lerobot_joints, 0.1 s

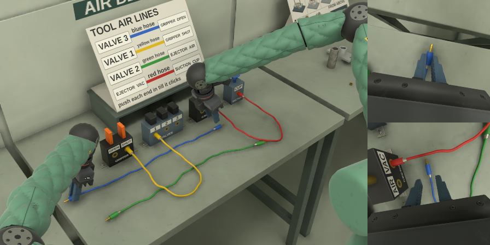R joints -49 140 39 103 106 -79 147, 774 -355 70, -6 -30 -95, -98 19 0, 30. L joints 109 30 -117 90 -87 86 -45, 873 185 25, 6 31 -95, 98 -18 0, 12. Torso joints 531. Base. Camera 14 598 1038, 53 -56 -63, -73 -68 -1
{"right_j1.pos": -49.5, "right_j2.pos": 139.6, "right_j3.pos": 38.9, "right_j4.pos": 102.8, "right_j5.pos": 105.5, "right_j6.pos": -79.1, "right_j7.pos": 146.9, "right_grip.pos": 27, "left_j1.pos": 108.9, "left_j2.pos": 30.4, "left_j3.pos": -116.7, "left_j4.pos": 90.0, "left_j5.pos": -86.9, "left_j6.pos": 86.2, "left_j7.pos": -44.5, "left_grip.pos": 11, "t1.pos": 531.0, "forward.pos": 0.0, "left.pos": 0.0, "turn_left.pos": 0.0}

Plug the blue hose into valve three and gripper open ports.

{"right_j1.pos": -49.5, "right_j2.pos": 139.6, "right_j3.pos": 38.9, "right_j4.pos": 102.8, "right_j5.pos": 105.5, "right_j6.pos": -79.1, "right_j7.pos": 146.9, "right_grip.pos": 27, "left_j1.pos": 109.5, "left_j2.pos": 31.9, "left_j3.pos": -116.6, "left_j4.pos": 89.8, "left_j5.pos": -86.8, "left_j6.pos": 86.7, "left_j7.pos": -46.3, "left_grip.pos": 0, "t1.pos": 531.0, "forward.pos": 0.1, "left.pos": 0.0, "turn_left.pos": 0.0}
